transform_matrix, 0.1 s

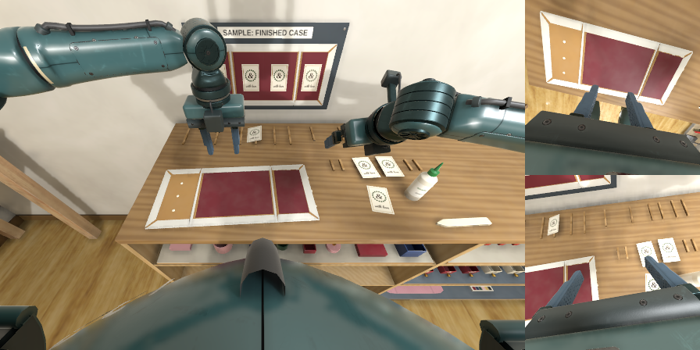R 487 -219 190, 66 -3 -75, 7 -99 9, 110. L 462 93 187, 1 0 -100, 5 -100 0, 50. Base. Head 0 48. Camera 108 1 486, 67 0 -74, 0 -100 0
right matrix: 0.751 0.071 0.656 0.487 0.116 -0.993 -0.025 -0.219 0.650 0.095 -0.754 0.190; gripper: 0.110
left matrix: 0.999 0.050 0.010 0.462 0.050 -0.999 -0.003 0.093 0.010 0.004 -1.000 0.187; gripper: 0.050
base: 0.000 0.000 0.000
head: 0.001 0.837

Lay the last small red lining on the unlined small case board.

right matrix: 0.751 0.071 0.656 0.487 0.115 -0.993 -0.024 -0.219 0.650 0.094 -0.754 0.189
left matrix: 0.999 0.050 0.010 0.462 0.050 -0.999 -0.002 0.092 0.010 0.003 -1.000 0.187
base: 0.000 -0.019 0.000
head: -0.001 0.837
